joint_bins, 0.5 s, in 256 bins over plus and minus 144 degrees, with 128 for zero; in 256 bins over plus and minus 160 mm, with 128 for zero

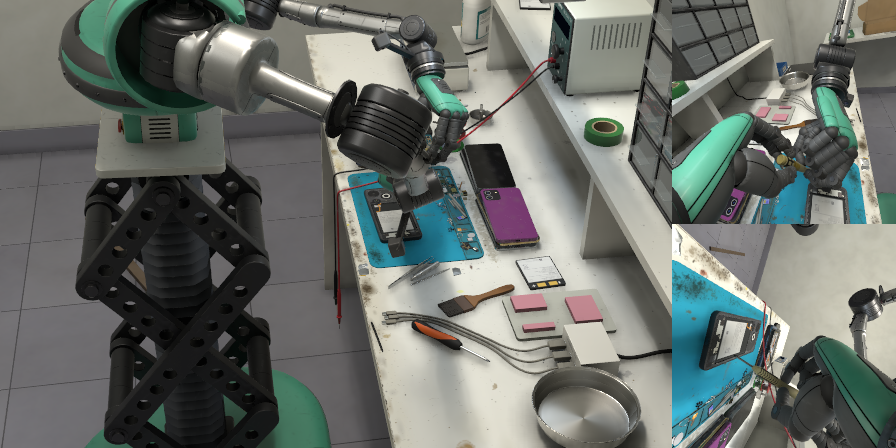R joints 83 35 -132 99 44 23 -51, 397 28 863, 62 61 -49, -70 71 0, 0, tips 18 35 106, 19 55 108, 7 45 63, -10 43 56, -22 42 51. L joints 28 38 -42 98 88 -58 -25, 408 39 907, -29 -38 -88, -54 83 -18, 7, tips 15 -36 124, 24 -58 125, 6 -58 125, -9 -40 59, -21 -40 53. Torso joints 343. Base. Camera 75 -1509 1888, 9 81 -58, 99 -12 -1

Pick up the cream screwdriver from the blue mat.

128 128 128 128 128 128 128 13 128 121 130 127 135 130 128 128 128 128 128 128 128 128 128 128 128 128 128 128 128 128 0 128 127 127 128 128 128 128 129 127 128 127 127 128 127 126 128 128 128 128
